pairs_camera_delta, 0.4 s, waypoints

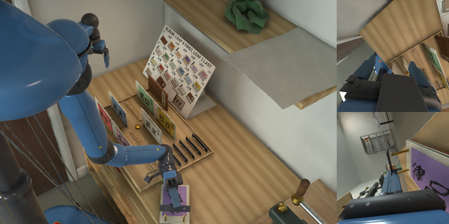R 32 353 1419, 23 83 -52, 0 53 85, 1. L -340 -234 1775, -1 70 72, 98 15 -14, 94. Base. Camera 2136, 1 -70 -72

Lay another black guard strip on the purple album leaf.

R: position x=+0 y=+12 z=-10 grip=-1 | L: position x=+1 y=+0 z=+0 rotation rx=-0.2 ry=+0.1 rz=+0.4 | base forward=+0 left=+0 turn_left=+0.0
